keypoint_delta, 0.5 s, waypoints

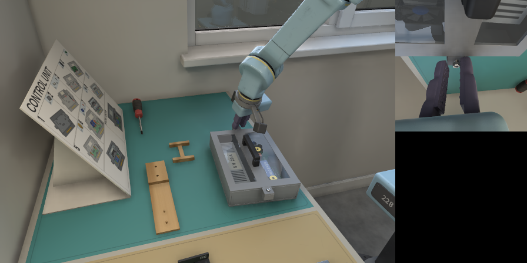R 116 423 655, -18 96 22, -87 -4 -49, 16. Base. Camera 495, 0 57 82, 100 -1 0

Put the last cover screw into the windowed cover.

R476497530540509448540512448 B500500500
